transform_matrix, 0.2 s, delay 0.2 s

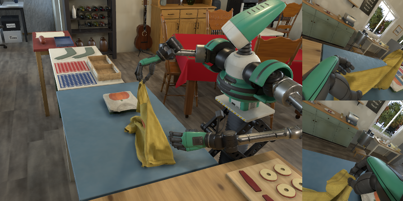R 566 -65 1108, 22 7 -97, 91 -37 18, 0, tips 17 44 122, 21 59 125, 4 57 125, -13 53 122, -28 55 109. L 505 216 982, -2 -93 -38, -100 1 1, 59, tips 15 -10 124, 21 -84 125, 4 -84 125, -13 -84 121, -28 -87 109. Base. Camera 989 1004 1596, -36 -81 -46, -92 38 4
right matrix: 0.344 0.913 0.219 0.566 0.927 -0.367 0.075 -0.065 0.149 0.177 -0.973 1.108; gripper: 0.000; thumb: 0.017 0.044 0.122; index: 0.021 0.059 0.125; middle: 0.004 0.057 0.125; ring: -0.013 0.053 0.122; little: -0.028 0.055 0.109
left matrix: -0.001 -1.000 -0.015 0.505 -0.378 0.014 -0.926 0.216 0.926 0.005 -0.378 0.982; gripper: 0.059; thumb: 0.015 -0.010 0.124; index: 0.021 -0.084 0.125; middle: 0.004 -0.084 0.125; ring: -0.013 -0.084 0.121; little: -0.028 -0.087 0.109
base: 0.000 0.000 0.000

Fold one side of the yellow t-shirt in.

right matrix: 0.156 0.936 0.317 0.561 0.957 -0.223 0.187 -0.041 0.246 0.274 -0.930 1.190; thumb: 0.017 0.054 0.117; index: 0.021 0.048 0.121; middle: 0.004 0.053 0.123; ring: -0.013 0.052 0.122
left matrix: 0.000 -1.000 -0.015 0.505 -0.379 0.014 -0.925 0.216 0.925 0.006 -0.379 0.981; ring: -0.013 -0.084 0.122
